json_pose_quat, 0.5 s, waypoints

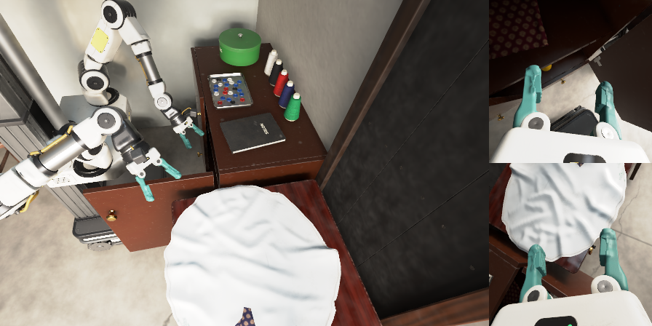R 322 -450 947, 47 -57 -67, -78 -63 -1, 72. L 418 -76 696, 51 -47 -72, -67 -74 1, 72. Camera 407 -833 1514, 18 58 -79, 97 -22 7
{"right": {"position": [0.322, -0.450, 0.947], "rotation": [0.170, 0.823, -0.397, 0.369], "gripper": 0.072}, "left": {"position": [0.418, -0.076, 0.696], "rotation": [0.139, 0.865, -0.331, 0.350], "gripper": 0.072}}

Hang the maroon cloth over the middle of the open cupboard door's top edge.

{"right": {"position": [0.280, -0.552, 1.009], "rotation": [0.197, 0.796, -0.409, 0.401]}, "left": {"position": [0.437, -0.101, 0.647], "rotation": [0.084, 0.853, -0.195, 0.477]}}
